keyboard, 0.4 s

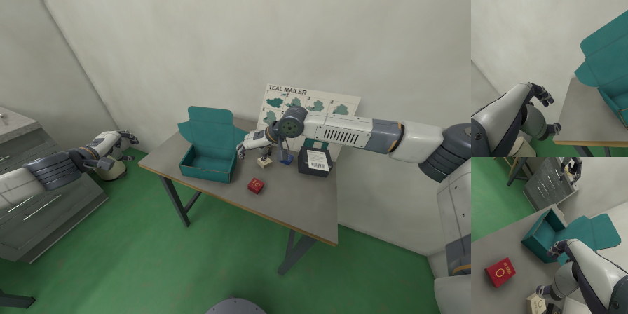R 68 420 448, 6 96 26, -97 0 23, 66, tips 15 7 124, 24 87 125, 6 87 125, -10 40 67, -22 39 60. L -374 369 433, 12 82 55, 0 56 -83, 43, tips 15 -18 125, 24 -76 126, 6 -76 126, -10 -40 67, -22 -39 59. Base. Head 0 43. Camera 1342, 0 68 73, 100 0 0

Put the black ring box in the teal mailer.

R> d48 f5 w38 i1 e1 l1 z2 thumb 0 -2 0 L> x1
